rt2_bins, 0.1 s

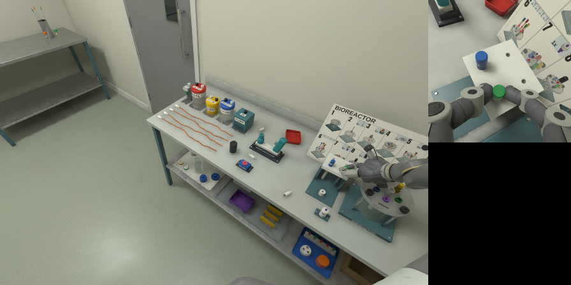R 714 -219 149, 57 34 -74, 60 -80 9, 11, tips 0 -19 175, 30 121 161, 0 15 176, -30 121 161. Base. Camera 18 179 879, 67 20 -72, 28 -96 0

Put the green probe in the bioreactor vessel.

0 128 128 128 128 128 128 255 128 128 128 128 126 129 128 128 128 128 126 130 128 128 128
